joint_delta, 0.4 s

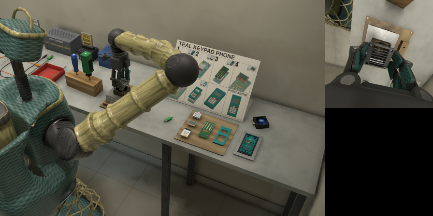R joints 143 39 62 129 127 75 -26, 492 -84 146, 0 0 -100, 98 18 0, 59. Torso joints 457. Base. Camera -521 -1081 1192, 61 45 -65, 60 -80 1

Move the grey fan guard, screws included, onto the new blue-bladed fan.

R520534509479519550451491 B500500500
